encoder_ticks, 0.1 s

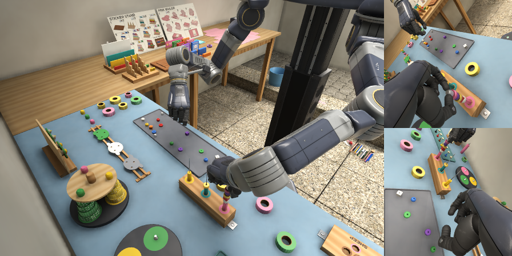R joints 50 31 -53 102 51 -87 -33, 472 -162 943, 2 2 -100, 62 78 3, 10, tips 17 29 106, 18 66 108, 7 43 74, -10 40 66, -22 39 59. L joints 19 76 -76 30 109 -93 -103, 582 143 944, -1 -3 -100, 39 92 -3, 2, tips 17 -34 106, 19 -57 108, 7 -45 63, -10 -42 56, -22 -42 51. Torso joints 630. Base. Camera 907 356 1444, -53 -58 -62, -74 67 0
2614,2400,1449,3210,2623,1058,1670,10,17,29,106,18,66,108,7,43,74,-10,40,66,-22,39,59,2259,2910,1181,2388,3286,988,872,2,17,-34,106,19,-57,108,7,-45,63,-10,-42,56,-22,-42,51,630,0,0,2048

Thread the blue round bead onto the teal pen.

2614,2400,1449,3210,2623,1058,1670,10,17,29,106,18,65,108,7,43,74,-10,40,66,-21,39,59,2259,2910,1180,2387,3285,989,873,2,17,-33,106,19,-58,108,7,-45,63,-10,-41,56,-22,-42,51,630,0,0,2048
